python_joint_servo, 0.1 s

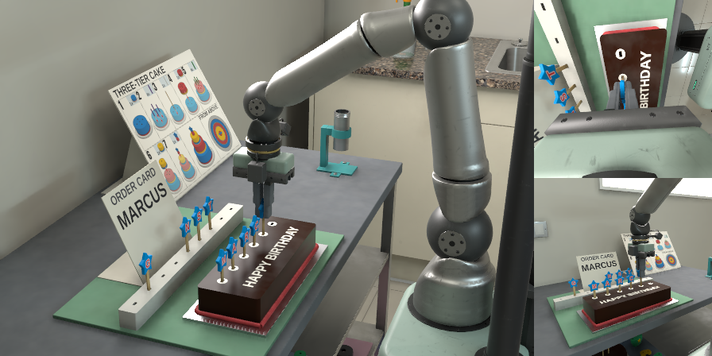R joints 5 4 5 121 0 55 -89, 420 4 1001, 0 0 -100, -100 0 0, 7. Torso joints 473. Camera -115 1374 1688, 33 -86 -39, -93 -36 0
arm.servo_j([0.082, 0.066, 0.094, 2.115, -0.005, 0.960, -1.554])
arm.gripper.move(0.007)
torso.move(0.473)

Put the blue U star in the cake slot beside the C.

arm.servo_j([0.081, 0.082, 0.093, 2.133, -0.007, 0.926, -1.552])
arm.gripper.move(0.008)
